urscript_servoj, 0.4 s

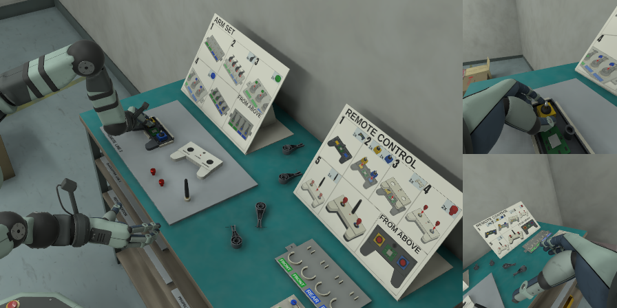R joints 144 58 45 134 28 28 34, 511 -129 263, 41 82 -40, 86 -50 -13, 81, tips 13 -10 103, 18 89 104, 3 90 105, -11 90 102. L joints 118 10 -8 114 52 18 135, 433 499 33, 61 40 -68, 55 -84 0, 17, tips 13 -19 104, 13 -59 105, 6 -37 54, -8 -35 48. Torso joints 686. Base. Camera 715 -875 1099, -1 75 -66, 100 1 0
servoj([2.5143, 1.0044, 0.7920, 2.3446, 0.4944, 0.4927, 0.5977]) # right
rq_move(0) # right
set_thumb([0.013, -0.010, 0.103]) # right
set_index([0.018, 0.089, 0.104]) # right
set_middle([0.003, 0.090, 0.105]) # right
set_ring([-0.011, 0.090, 0.102]) # right
servoj([2.0528, 0.1773, -0.1333, 1.9872, 0.9025, 0.3062, 2.3524]) # left
rq_move(201) # left
set_thumb([0.013, -0.019, 0.104]) # left
set_index([0.013, -0.059, 0.105]) # left
set_middle([0.006, -0.037, 0.054]) # left
set_ring([-0.008, -0.035, 0.048]) # left
set_torso([0.686])
set_base([0.000, 0.000, 0.0000])

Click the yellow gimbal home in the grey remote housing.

servoj([2.0771, 0.1711, -0.1370, 2.0031, 0.9067, 0.2997, 2.3421]) # left
set_thumb([0.013, -0.018, 0.104]) # left
set_index([0.013, -0.060, 0.105]) # left
set_middle([0.006, -0.037, 0.062]) # left
set_ring([-0.008, -0.033, 0.055]) # left
set_base([0.000, 0.000, -0.0001])
